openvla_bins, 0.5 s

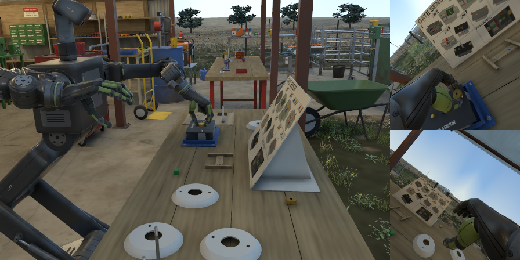R -197 -47 918, 71 63 31, 69 -72 -11, 70, tips 15 5 125, 21 89 126, 4 89 125, -12 90 122, -27 91 108. L 25 -28 1401, 8 96 27, -99 4 14, 19, tips 15 -29 124, 24 -63 125, 6 -63 125, -10 -43 56, -22 -42 51. Base. Camera 460, -3 -96 -29

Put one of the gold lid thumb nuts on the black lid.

128 128 128 128 128 128 184 128 128 128 128 128 128 128 128 128 128 128 128 128 128 128 129 137 130 128 128 128 10 128 128 128 128 128 128 128 128 128 128 128 128 128 128 128 128 128 128
